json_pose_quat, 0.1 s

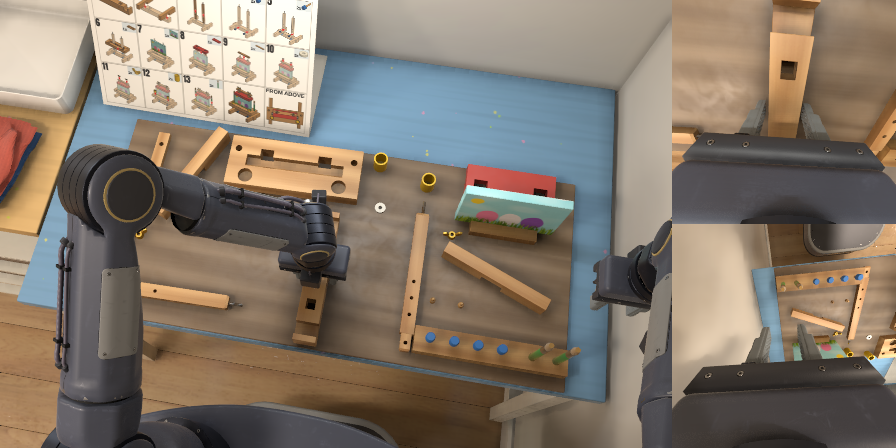R 383 -414 285, 0 0 -100, 0 100 0, 37. L 423 11 35, 0 0 -100, 0 -100 0, 50. Base. Camera 110 -91 1166, 34 7 -94, 18 -98 -1
{"right": {"position": [0.383, -0.414, 0.285], "rotation": [0.002, 0.000, -1.000, -0.002], "gripper": 0.037}, "left": {"position": [0.423, 0.011, 0.035], "rotation": [0.000, -1.000, 0.001, 0.001], "gripper": 0.050}, "base": [0.000, 0.000, 0.000]}

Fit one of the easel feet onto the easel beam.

{"right": {"rotation": [0.002, 0.000, -1.000, -0.001], "gripper": 0.034}, "left": {"position": [0.423, 0.011, 0.036]}}
